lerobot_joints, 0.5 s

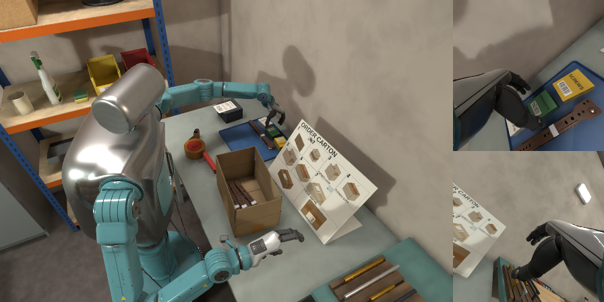R joints 8 38 3 127 30 -30 14, 549 -278 1010, 76 22 -61, 59 13 80, 70, tips 15 4 125, 21 89 125, 4 90 125. L joints 76 49 -65 57 58 -64 35, 632 472 864, -14 -7 -99, -89 -43 15, 70, tips 15 -4 124, 21 -89 125, 4 -90 125. Torso joints 269. Base. Camera 369 -682 1795, 1 72 -70, 100 -3 -2
{"right_j1.pos": 7.7, "right_j2.pos": 37.5, "right_j3.pos": 3.3, "right_j4.pos": 126.6, "right_j5.pos": 29.8, "right_j6.pos": -29.9, "right_j7.pos": 14.5, "right_grip.pos": 73, "right_thumb_x.pos": 15.2, "right_thumb_y.pos": 4.1, "right_thumb_z.pos": 124.5, "right_index_x.pos": 21.2, "right_index_y.pos": 89.5, "right_index_z.pos": 125.0, "right_middle_x.pos": 4.3, "right_middle_y.pos": 89.7, "right_middle_z.pos": 125.0, "left_j1.pos": 75.6, "left_j2.pos": 49.1, "left_j3.pos": -65.0, "left_j4.pos": 57.3, "left_j5.pos": 58.1, "left_j6.pos": -63.7, "left_j7.pos": 34.9, "left_grip.pos": 73, "left_thumb_x.pos": 15.2, "left_thumb_y.pos": -4.2, "left_thumb_z.pos": 124.3, "left_index_x.pos": 21.1, "left_index_y.pos": -89.4, "left_index_z.pos": 125.1, "left_middle_x.pos": 3.8, "left_middle_y.pos": -89.5, "left_middle_z.pos": 124.9, "t1.pos": 269.4, "forward.pos": 0.0, "left.pos": 0.0, "turn_left.pos": 0.0}

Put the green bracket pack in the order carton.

{"right_j1.pos": 7.7, "right_j2.pos": 37.5, "right_j3.pos": 3.3, "right_j4.pos": 126.6, "right_j5.pos": 29.8, "right_j6.pos": -29.9, "right_j7.pos": 14.5, "right_grip.pos": 74, "right_thumb_x.pos": 15.3, "right_thumb_y.pos": 4.1, "right_thumb_z.pos": 124.5, "right_index_x.pos": 21.2, "right_index_y.pos": 89.3, "right_index_z.pos": 125.0, "right_middle_x.pos": 4.3, "right_middle_y.pos": 90.4, "right_middle_z.pos": 125.7, "left_j1.pos": 70.7, "left_j2.pos": 44.7, "left_j3.pos": -64.7, "left_j4.pos": 48.9, "left_j5.pos": 57.7, "left_j6.pos": -55.7, "left_j7.pos": 31.5, "left_grip.pos": 73, "left_thumb_x.pos": 15.2, "left_thumb_y.pos": -4.6, "left_thumb_z.pos": 124.2, "left_index_x.pos": 21.1, "left_index_y.pos": -89.6, "left_index_z.pos": 125.1, "left_middle_x.pos": 3.8, "left_middle_y.pos": -89.7, "left_middle_z.pos": 124.9, "t1.pos": 269.5, "forward.pos": 0.0, "left.pos": 0.0, "turn_left.pos": 0.0}
